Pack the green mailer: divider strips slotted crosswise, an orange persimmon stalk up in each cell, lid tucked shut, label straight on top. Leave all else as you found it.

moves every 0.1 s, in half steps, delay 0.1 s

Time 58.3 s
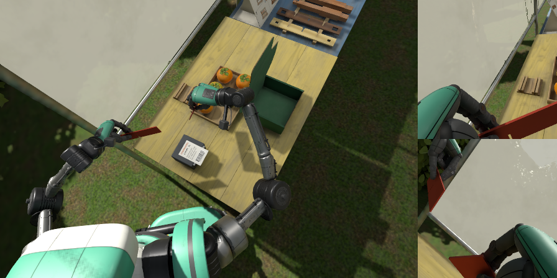C570 R465682349460591514415458531000t515538624i524552625m507551625r490543556l478542551e530687269 L405678323533593516524508403000t516462624i524449625m507449625r490457556l478458551e330688264

hold
hold
hold
B497498501
B493496504
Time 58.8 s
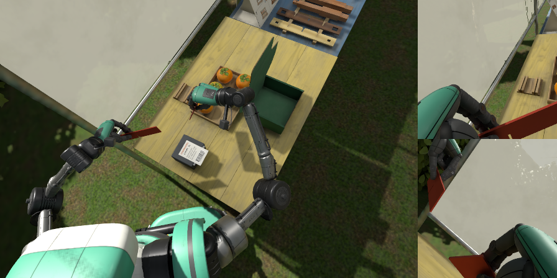C570 R465682349460591514415458531000t515538624i524552625m507551625r490543556l478542551e530687269 L405678323533593516524508403000t516462624i524449625m507449625r490457556l478458551e330688264

B487492507
L503496495500500500500 B482489510
B476485512
B472483514
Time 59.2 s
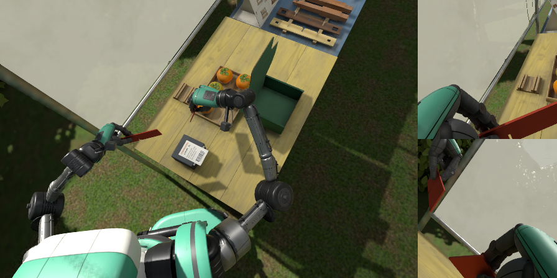C570 R466682346460591513414458530000t515538624i524552625m507551625r490543556l478542551e532687266 L406679318533593516526508404000t516462624i524449625m507449625r490457556l478458551e333688258

B467480517
B464477520
B460474522
B457472523
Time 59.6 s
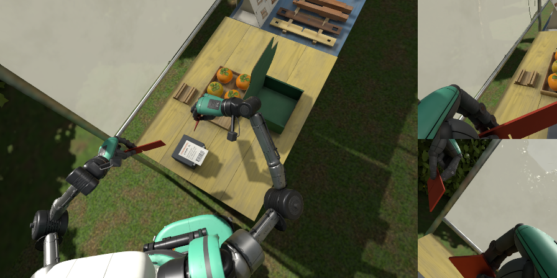C570 R470682337460591511413458525000t515538624i524552625m507551625r490543556l478542551e540687260 L411679306532593518531508405000t516462624i524449625m507449625r490457556l478458551e341688242

B453471524
Rt501516494i498494498 B451469525
Li496510496 B450468527
B449467528
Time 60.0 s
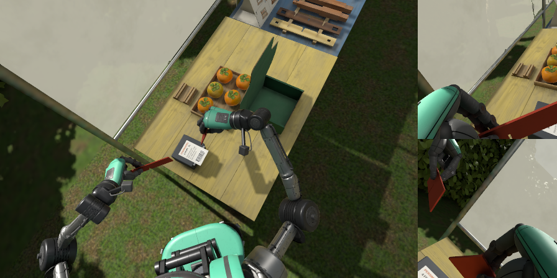C570 R476682323459591508411458519000t515538624i524552625m507551625r490543556l478542551e551687251 L420678288531593520537508407000t516462624i524449625m507449625r490457556l478458551e354688220

B448467528
B447466528
B448466528
B449467527
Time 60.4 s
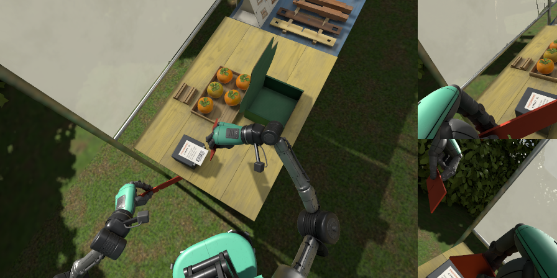C570 R484682308458591505410458512000t515539624i523552625m507551625r490543556l478542551e565687243 L431678269529593523545508411000t516462624i522449626m507449625r490457556l478458551e371688195

B450469526
B452470525
B455471524
L500500500 B458473523
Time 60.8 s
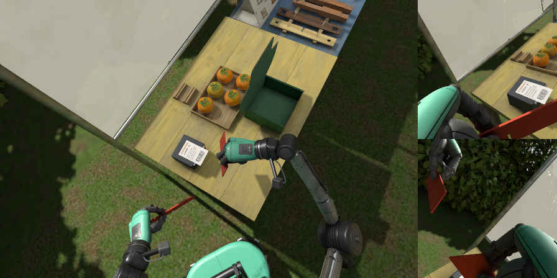C570 R493682294458591501409458505000t515539624i523552625m507551625r490543556l478542551e578687236 L443678251527593525551508415000t516462624i522449626m507449625r490457556l478458551e389688173

B461476521
B465478518
B469481516
B474484514
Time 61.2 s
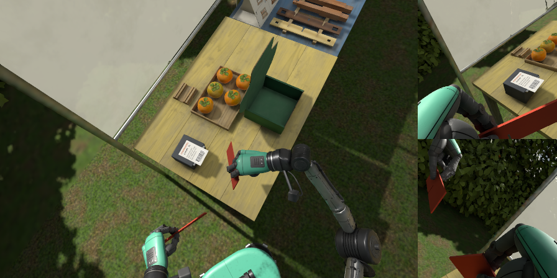C570 R502682283458591499409458499000t515539624i523552625m507551625r490543556l478542551e592687230 L455678236525593527557508418000t516462624i522449626m507449625r490457556l478458551e408688154

B479487511
B484490508
B489494506
B495497503
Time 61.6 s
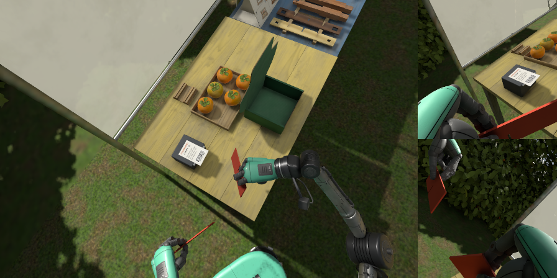C570 R506682278458591498409458496000t515539624i523552625m507551625r490543556l478542551e596687228 L460678230524593528559508420000t516462624i522449626m507449625r490457556l478458551e414688148

B499497501
B501495501
B502490502
Lt502482493i499509496 B503484503
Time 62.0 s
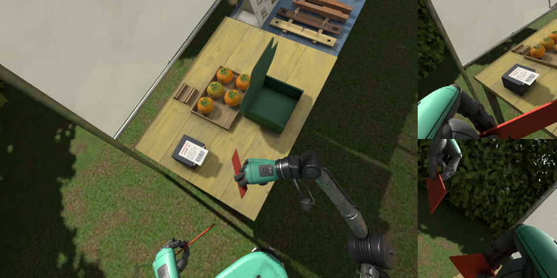C570 R506682278458591497409458496000t515539624i523552625m507551625r490543556l478542551e597687229 L461678230525593528560508420000t516462624i522449626m507449625r490457556l478458551e415688147

B503479504
B504474505
B505470506
B506465507
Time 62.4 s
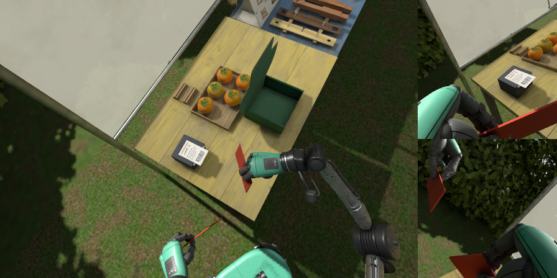C570 R511682283458591497409458495000t515539624i523552625m507551625r490543556l478542551e602687235 L466678234524593528561508421000t516462624i524449625m507449625r490457556l478458551e421688152

B507461508
B508456509
B509452509
B509449510
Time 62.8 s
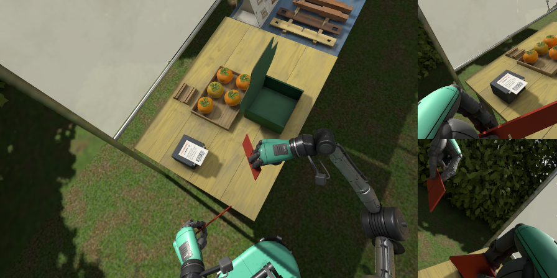C570 R519682294458591496410458493000t515539624i523552625m507551625r490543556l478542551e612687248 L475678244524593529562508422000t516462624i524449625m507449625r490457556l478458551e433688160

Rt500515494 B509445511
B510442512
B511439512
B511437512
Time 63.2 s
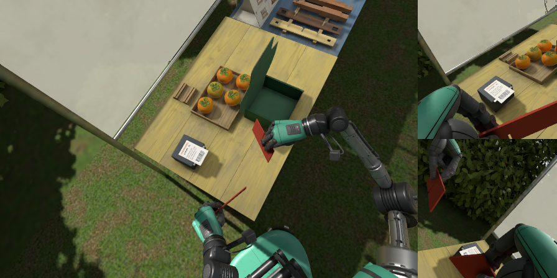C570 R531682309458591495410458490000t515539624i523552625m507551625r490543556l478542551e625687266 L489678258523593529565508424000t516462624i524449625m507449625r490457556l478458551e449688173

B512434513
B512432514
B512431514
B512430514
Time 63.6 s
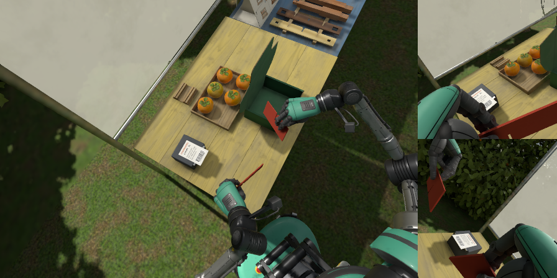C570 R544682329459591493410458486000t515539624i523552625m507551625r490543556l478542551e640687289 L504678276522593530568508427000t516462624i524449625m507449625r490457556l478458551e467688190

B513429514
B513428514
B513428514
B513428514
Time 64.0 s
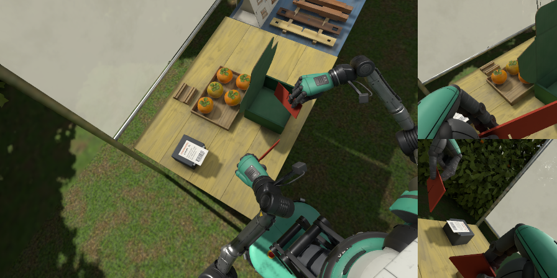C570 R560682353459591491411458482000t515539624i523552625m507551625r490543556l478542551e659687321 L522678299520593531571508430000t516462624i524449625m507449625r490457556l478458551e492688213

B513428514
B513429514
B512431514
B512433514
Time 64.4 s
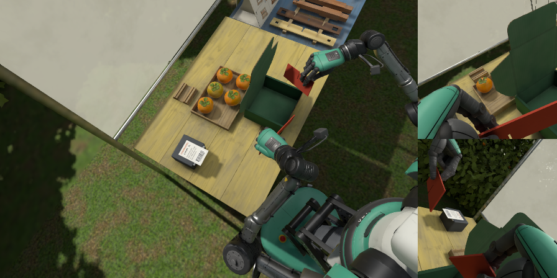C570 R571682373459591489412458479000t515539624i523552625m507551625r490543556l478542551e670687341 L536678317519593532573508433000t516462624i524449625m507449625r490457556l478458551e506688227

B511435513
B511437512
B511440512
B511443512
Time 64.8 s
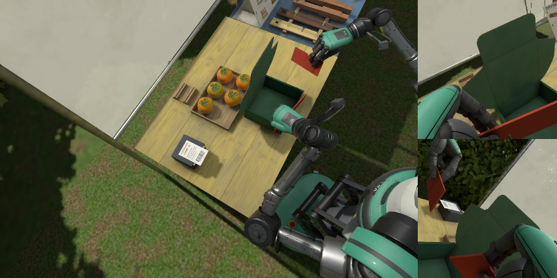C570 R583682393460591488413458476000t515539624i523552625m507551625r490543556l478542551e682687365 L549678336518593532576508435000t516462624i524449625m507449625r490457556l478458551e523688246

B509446511
B508449510
B508453509
B508457508
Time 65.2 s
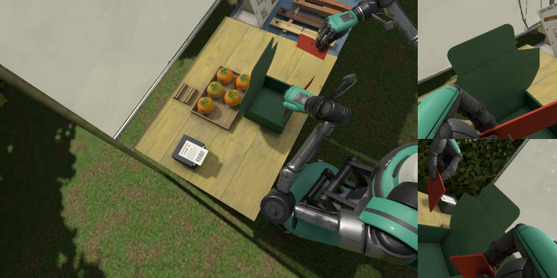C570 R591682411460591486413458473000t515539624i523552625m507551625r490543556l478542551e691687386 L559679353517593533578508438000t516462624i524449625m507449625r490457556l478458551e536688261

B507462507
B506466507
B505471506
B504475505
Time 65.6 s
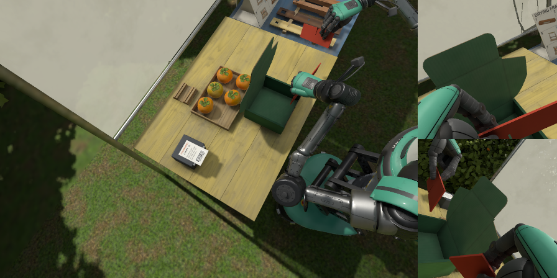C570 R597682424460591486414458471000t515539624i523552625m507551625r490543556l478542551e698687401 L566679366516593533579508440000t516462624i524449625m507449625r490457556l478458551e545688273

B503481504
B502485503
B502491502
R497498497 B501495501
